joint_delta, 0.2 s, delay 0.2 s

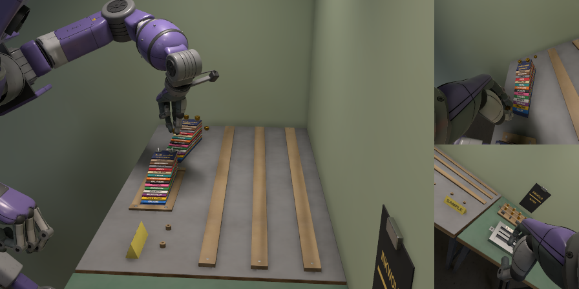R joints 131 117 -85 130 -94 67 -165, 349 -431 124, 0 -1 -100, 100 0 0, 16, tips 17 25 107, 17 69 108, 6 44 74, -10 40 66. L joints 149 31 -124 93 108 -109 172, 489 234 105, 0 1 -100, 52 -86 -1, 7, tips 15 -35 124, 24 -57 126, 6 -57 125, -10 -43 55. Torso joints 353. Base. Camera 706 -1086 558, -7 93 -35, 100 8 0

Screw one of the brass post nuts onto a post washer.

R500500499500500499500501t500500500i500499500m500500500r500500500 L586321327439708631505493t501488496i499507498m500505497r500500501
